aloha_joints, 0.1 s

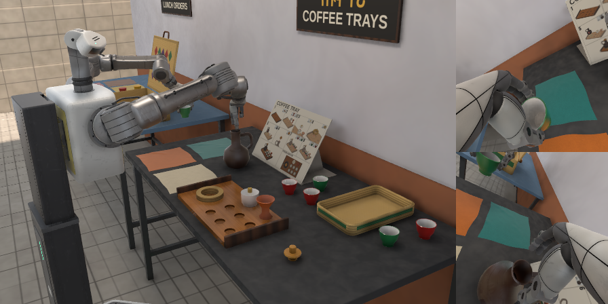R joints 103 19 -101 68 109 -34 6, 749 145 206, 1 -1 -100, 52 85 0, 76, tips 11 5 134, 26 96 136, 7 98 135, -10 43 71. L joints 70 88 -68 98 -106 58 -134, 638 427 243, 1 0 -100, -98 -21 -1, 49, tips 13 -17 134, 26 -82 135, 7 -83 135, -11 -47 60. Torso joints 724. Base. Camera -334 -1502 828, 50 79 -36, 84 -54 -4
[1.226, 1.540, -1.183, 1.709, -1.856, 1.018, -2.336, 0.48, 0.013, -0.017, 0.134, 0.026, -0.082, 0.135, 0.007, -0.083, 0.135, -0.011, -0.047, 0.060, 1.792, 0.338, -1.756, 1.180, 1.898, -0.585, 0.111, 0.73, 0.011, 0.005, 0.134, 0.026, 0.096, 0.136, 0.007, 0.098, 0.135, -0.010, 0.043, 0.071, 0.724, 0.000, 0.000, 0.000]

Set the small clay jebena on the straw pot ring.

[1.227, 1.540, -1.183, 1.709, -1.855, 1.019, -2.337, 0.33, 0.014, -0.026, 0.133, 0.025, -0.077, 0.135, 0.007, -0.078, 0.134, -0.011, -0.047, 0.060, 1.781, 0.324, -1.786, 1.177, 1.904, -0.551, 0.107, 0.67, 0.011, 0.011, 0.134, 0.026, 0.094, 0.136, 0.007, 0.094, 0.135, -0.010, 0.043, 0.070, 0.723, 0.000, 0.000, 0.000]
